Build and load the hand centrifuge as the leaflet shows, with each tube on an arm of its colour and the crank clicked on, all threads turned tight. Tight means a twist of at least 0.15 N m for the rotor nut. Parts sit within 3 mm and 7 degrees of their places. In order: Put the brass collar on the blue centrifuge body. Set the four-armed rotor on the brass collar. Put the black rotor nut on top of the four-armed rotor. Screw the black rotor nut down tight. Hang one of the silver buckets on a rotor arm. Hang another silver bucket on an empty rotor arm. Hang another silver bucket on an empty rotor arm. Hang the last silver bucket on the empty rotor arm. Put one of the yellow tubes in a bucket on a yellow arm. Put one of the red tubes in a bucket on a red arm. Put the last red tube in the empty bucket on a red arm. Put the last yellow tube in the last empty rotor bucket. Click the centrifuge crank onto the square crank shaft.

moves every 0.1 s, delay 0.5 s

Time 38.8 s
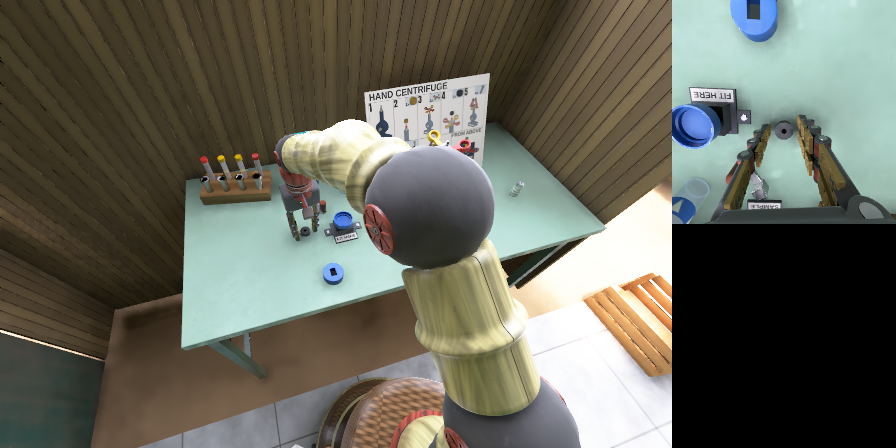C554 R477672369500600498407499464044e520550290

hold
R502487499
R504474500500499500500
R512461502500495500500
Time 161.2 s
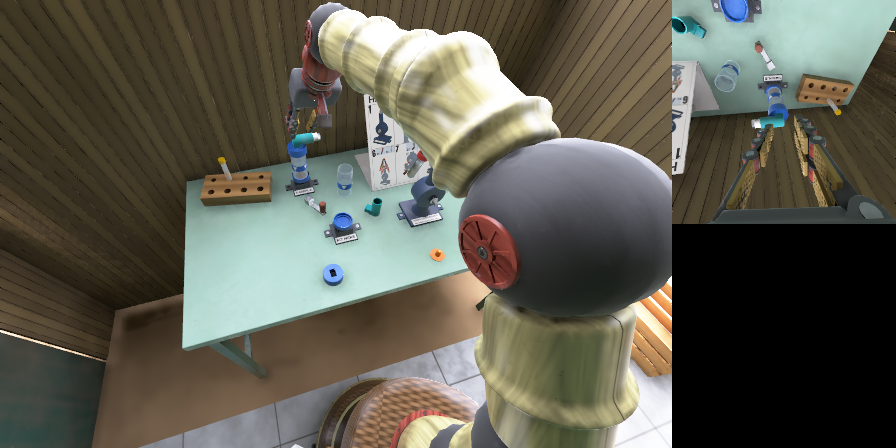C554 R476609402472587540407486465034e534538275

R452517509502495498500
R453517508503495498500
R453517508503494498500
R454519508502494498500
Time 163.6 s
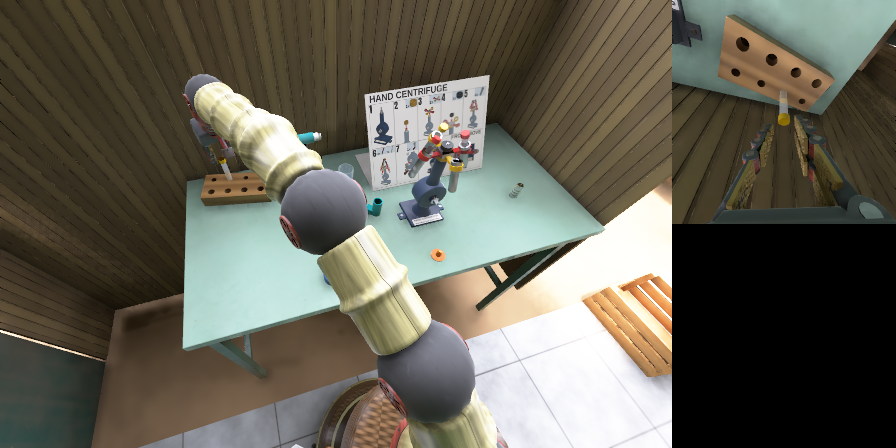C554 R413643417471587540419500442034e497571305

R501498498
hold
hold
hold
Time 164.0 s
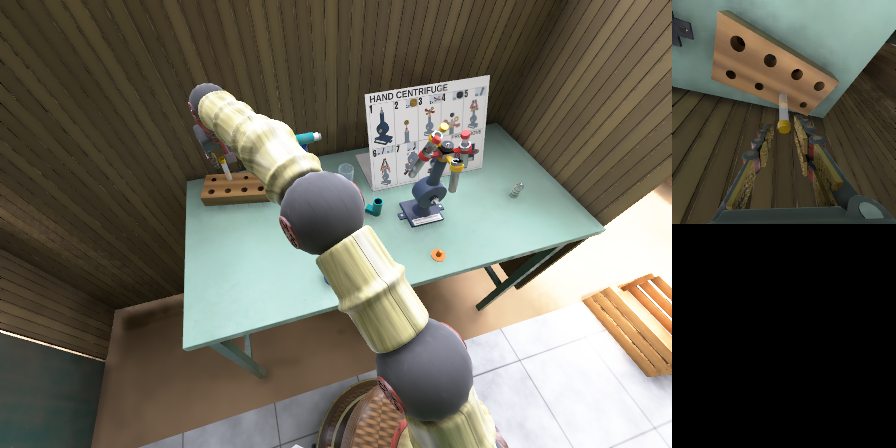C554 R413647418471587540419499442032e496573306

R501486498500500500494
R501474498
R501464498
R502464498
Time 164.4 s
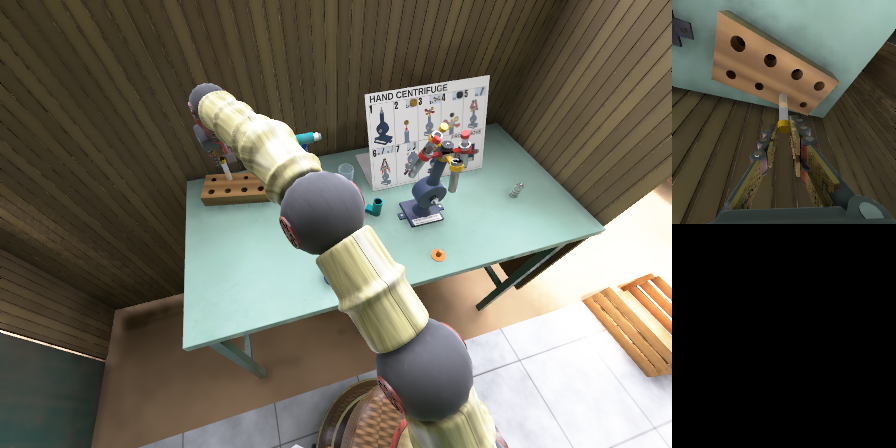C554 R413647418471587540419499442019e496573306

R507463498500501500500
R515463498499502500500
R529461496498504499500
R541463494496506498500
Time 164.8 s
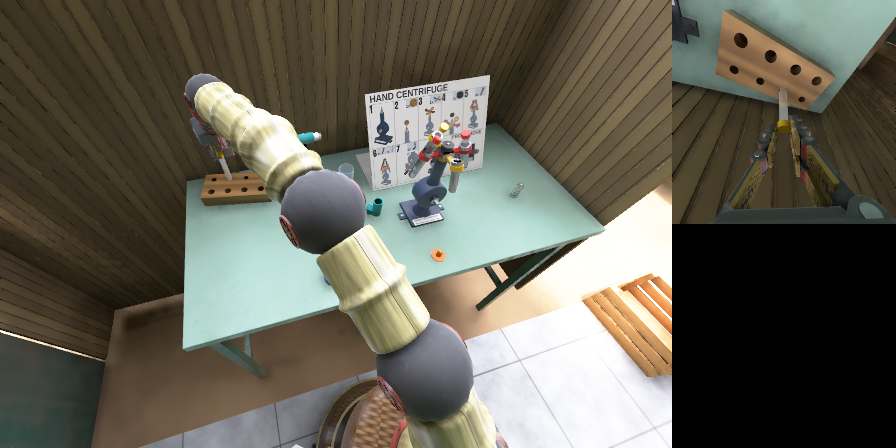C554 R413640417471587540419499442019e497572305

R547465493496506498500
R549468494496506498500
R551471494496506498500
R551472493496506498500
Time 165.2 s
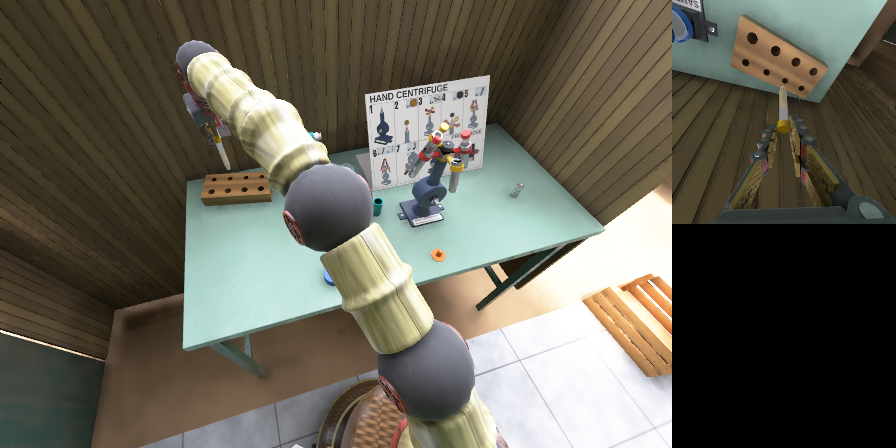C554 R417625417472587540417499444019e499569304

R551472493496506498500
R552472493497506497500
R553473493497506497500
R553474493496507498500
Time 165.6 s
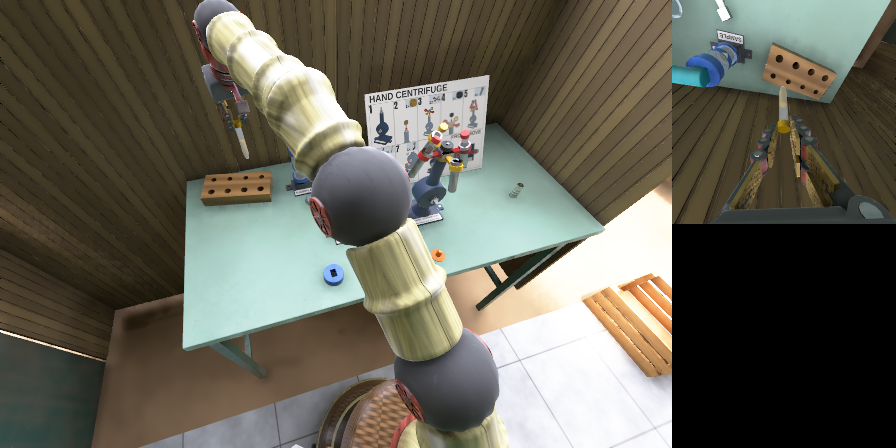C554 R436611415477590537413498451019e507560301

R553475493496507498500
R553476493497506497500
R553476492497506497500
R553476492497507497500
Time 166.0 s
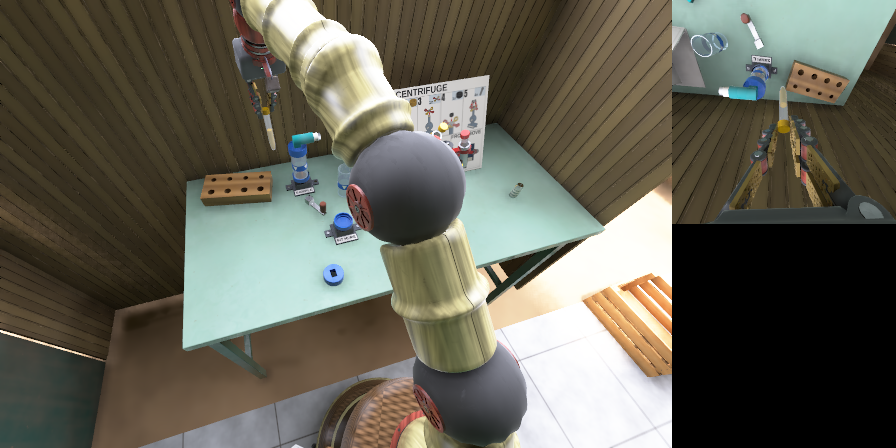C554 R458600413483592535409498459019e517552296

R554477492497507497500
R555478492497506497500
R555479491497506497500
R555480491497507497500
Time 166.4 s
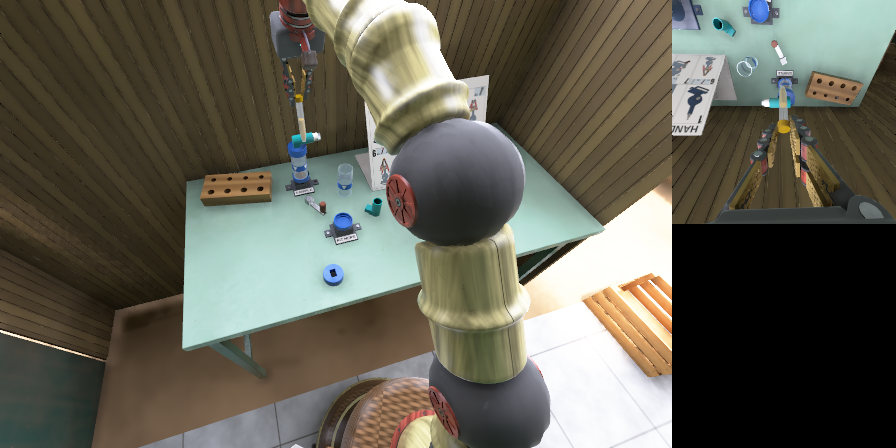C554 R480590410488594532406499467019e525546292

R555480491498507497500
R555481491498507497500
R555484490497506497500
R556486489497506497500
